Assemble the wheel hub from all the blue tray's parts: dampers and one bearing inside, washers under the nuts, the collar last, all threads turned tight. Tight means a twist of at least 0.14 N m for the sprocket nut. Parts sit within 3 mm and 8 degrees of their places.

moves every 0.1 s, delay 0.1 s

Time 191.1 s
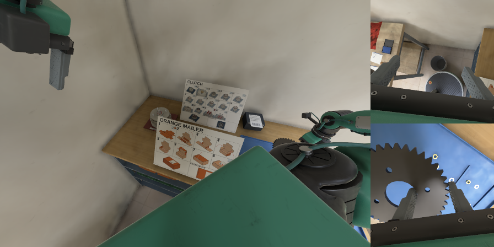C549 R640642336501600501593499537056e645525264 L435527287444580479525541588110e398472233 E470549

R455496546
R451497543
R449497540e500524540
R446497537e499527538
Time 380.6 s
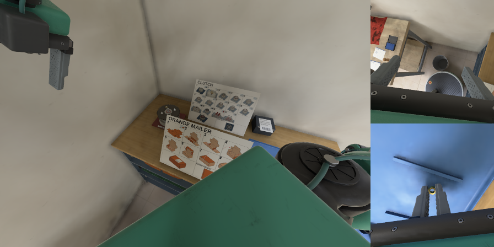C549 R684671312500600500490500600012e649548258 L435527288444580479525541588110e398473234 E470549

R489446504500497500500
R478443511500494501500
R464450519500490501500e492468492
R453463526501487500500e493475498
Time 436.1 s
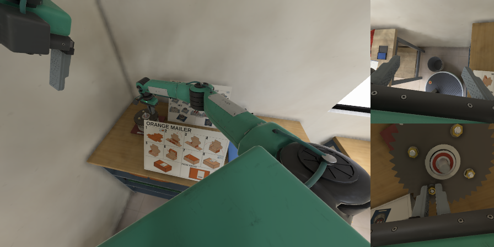C549 R440652407500600500422500562012e517579355 L436527287444580479525540588110e400472233 E470549

R501499498501557500500
R501499498501557500500
R501499498500556501500
R501499498500557501500
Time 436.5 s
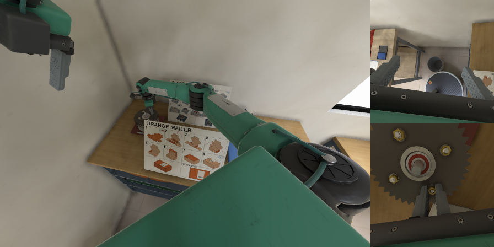C549 R440653407500600500483500599012e517580355 L436527287444580479525540588110e400472233 E470549

R501499498501557501500
R501499497501557500500
R501499497500557500500
R501499497500557500500
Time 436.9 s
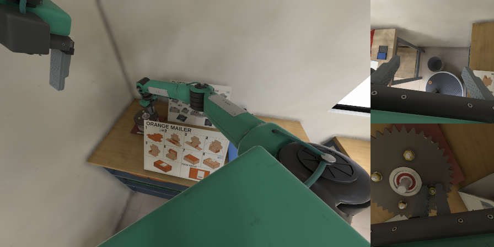C549 R440653407500600500562500578012e517580355 L436527287444580479525540588110e400472233 E470549

R501499497500557500500
R501499497500557500500
R501499497500557500500
R501499497501557500500
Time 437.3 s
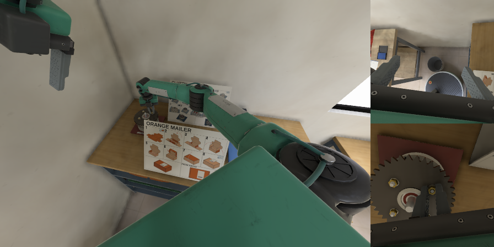C549 R440653407500600500600500505012e517581355 L436527287444580479525540588110e400472233 E470549

R501499497501557500500
R501498497500556501500
R501498497500557501500
R501498497500556501500
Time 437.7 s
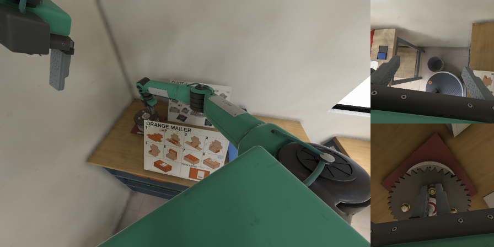C549 R440653407500600500570500429012e517582355 L436527287444580479525540588110e400472233 E470549

R501498497500557500500
R501498497500553500500
R501498497500533500500
R501498497500512500500
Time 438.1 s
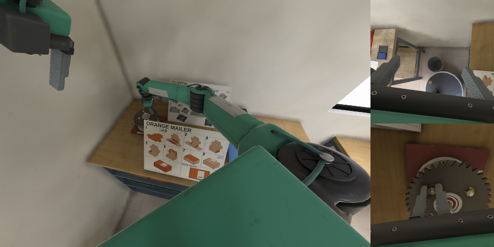C549 R440653407500600500497500400012e517583354 L436527287444580479525540588110e400472233 E470549

hold
hold
R501498498500500500500
hold
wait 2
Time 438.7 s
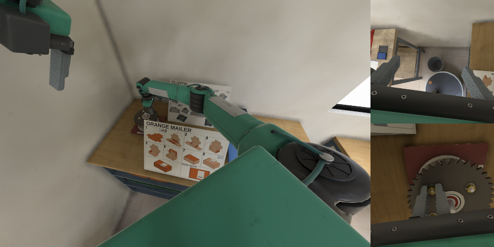C549 R440653407500600500495500400012e517583354 L436527287444580479525540588110e400472233 E470549

R501499498500500500500
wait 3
R501499498500499500510
R501498498500499500509
hold
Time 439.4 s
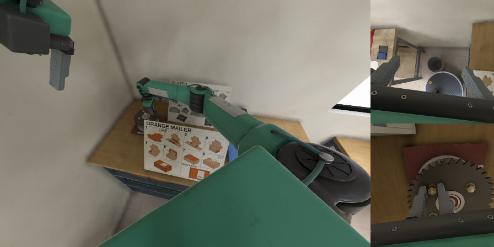C549 R440653407500600500495500400021e517583354 L436527287444580479525540588110e400472233 E470549

hold
R500498498500499500500
R500498498500484500500
R501498499500461500500
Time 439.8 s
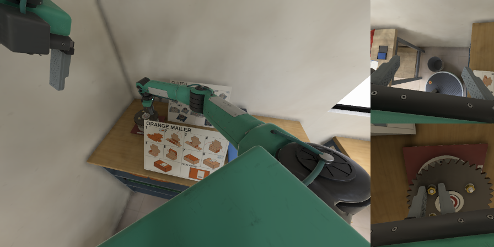C549 R440652407500600500504500400021e517582355 L436527287444580479525540588110e400472233 E470549

R501498499500446500500
R501498499500441500500
R501499499500441500500
R501499499500441500500
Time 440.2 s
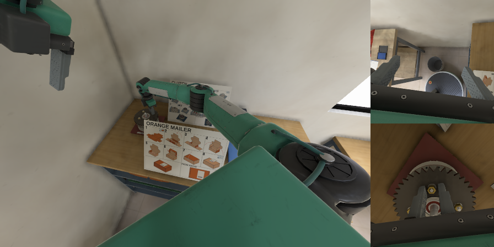C549 R440652407500600500569500428021e517582355 L436527287444580479525540588110e400472233 E470549

R501499498500441499500
R501498498500442499500
R501499498500441500500
R501499499500441500500
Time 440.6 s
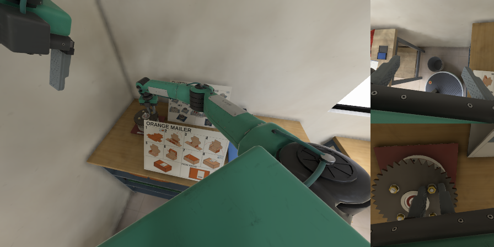C549 R440652407500600500600500506021e517581355 L436527287444580479525540588110e400472233 E470549

R501499499500441500500
R500498498500441500500
R500499498500442499500
R500498498500441499500
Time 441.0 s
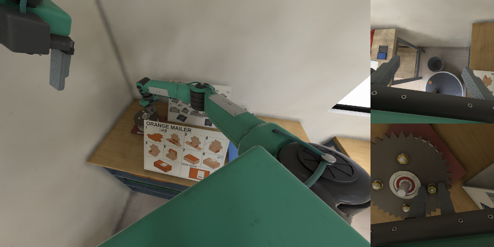C549 R440652407500600500551500586021e517580355 L436527287444580479525540588110e400472233 E470549

R500498498499441500500
R501498499499441500500
R501499499500441500500
R501499499500441500500
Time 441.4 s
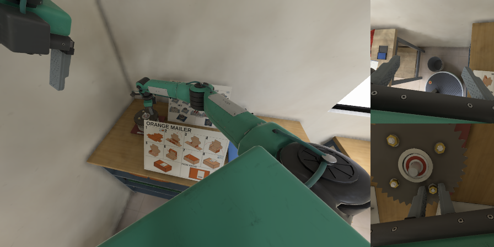C549 R440652407500600500477500597021e517579355 L436527287444580479525540588110e400472233 E470549

R501499499500441499500
R501499498500440499500
R501499498500440500500
R501499499499441500500
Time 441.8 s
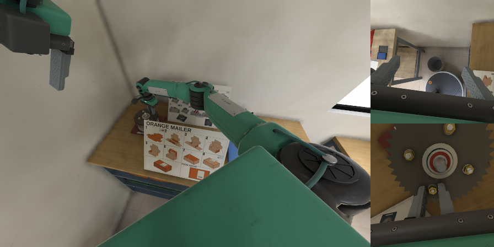C549 R440652407500600500411500545021e517579356 L436527287444580479525540588110e400472233 E470549

R501498499499441499500
R500498498500441499500
R501499498500456500500
R501499498500479500500
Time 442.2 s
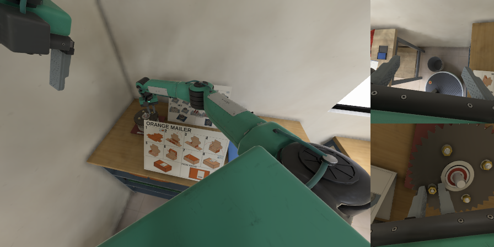C549 R440652407500600500407500463021e517578356 L436527287444580479525540588110e400472233 E470549

hold
hold
R501499499500501500488
hold
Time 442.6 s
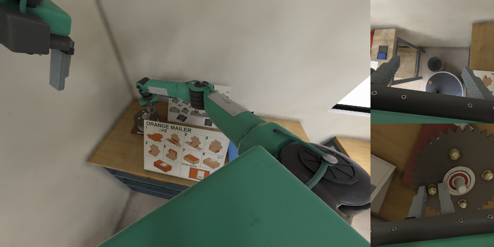C549 R440652407500600500411500453019e517578356 L436527287444580479525540588110e400472233 E470549

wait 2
R501499498500500500496
R501499498500515500500
R501499498500539500500
R501499499501554500500
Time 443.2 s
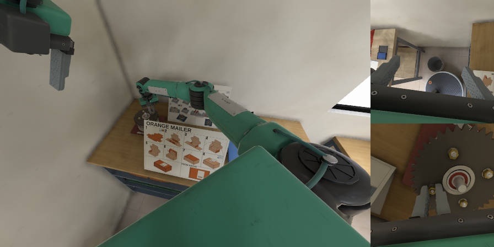C549 R440652407500600500408500461012e517578356 L436527287444580479525540588110e400472233 E470549

R501499499501558501500
R501499499501559501500
R501499499500559500500
R502499498500559500500
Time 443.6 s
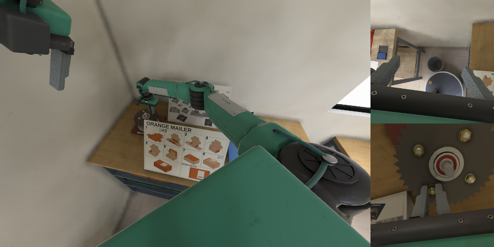C549 R440652407500600500409500542012e517579356 L436527287444580479525540588110e400472233 E470549

R502499498501559500500
R502499498501560500500
R502499498500559501500
R502499498500559501500
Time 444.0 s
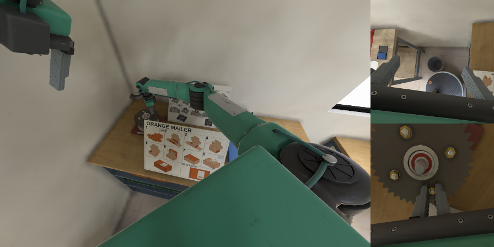C549 R440652407500600500474500597012e517579355 L436527287444580479525540588110e400472233 E470549

R502499498500559500500
R502499497500559500500
R502499497500559500500
R502499497500560500500
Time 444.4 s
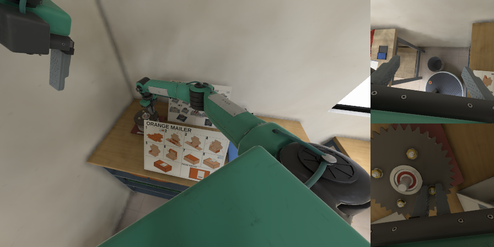C549 R440652407499600500566501575012e518580355 L436527287444580479525540588110e400472233 E470549

R502499497500559500500
R502499497500559500500
R501499497500558500500
R501499496500559500500
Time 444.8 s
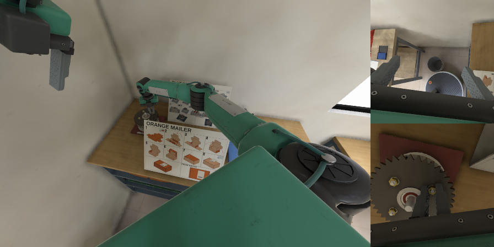C549 R440652407499600500600501498012e518580355 L436527287444580479525540588110e400472233 E470549

R501499496500559500500
R501499497500559500500
R501499497500559501500
R500499497500559501500e494507496
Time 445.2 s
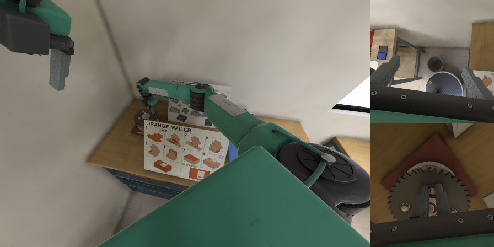C549 R440652407500600501571500429012e517581355 L436527287444580479525540588110e400472233 E470549

R500499497500559501500
R500499497500544500500
R500499497500520500500
hold
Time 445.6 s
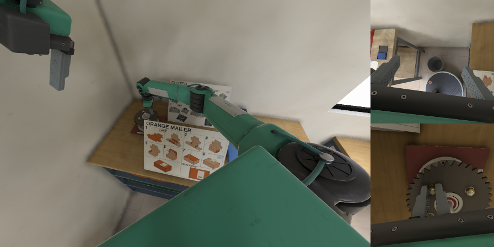C549 R440653407500600500496500400012e517583355 L436527287444580479525540588110e400472233 E470549

hold
R500499497499500501510
R500499497499500501509
R500499498500499500500
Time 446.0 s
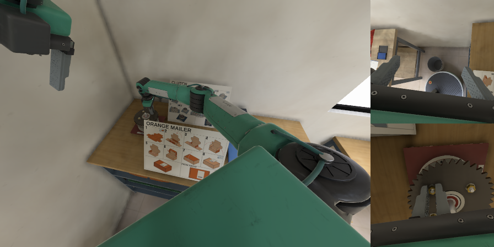C549 R440653407500600500494500400021e517583355 L436527287444580479525540588110e400472233 E470549

hold
hold
hold
R501498498
R501498498500485500500
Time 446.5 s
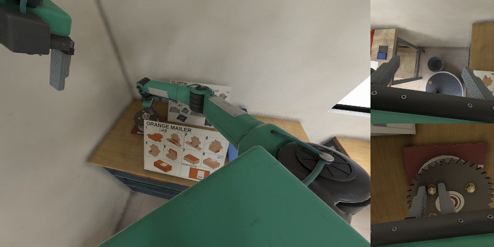C549 R440653407500600500495500400021e517583355 L436527287444580479525540588110e400472233 E470549

R501499498500461500500
R500499499500446500500
R501499499500442500500
R501498499500441499500
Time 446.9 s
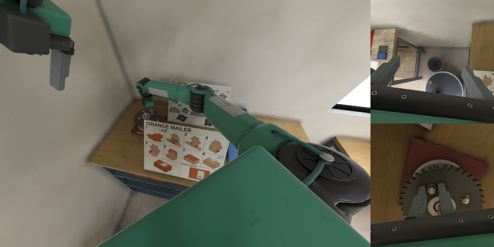C549 R440653407500600500551500414021e517582355 L436527287444580479525540588110e400472233 E470549

R501498498500442499500
R500498498500442500500
R501499499500441500500
R501499499500440500500
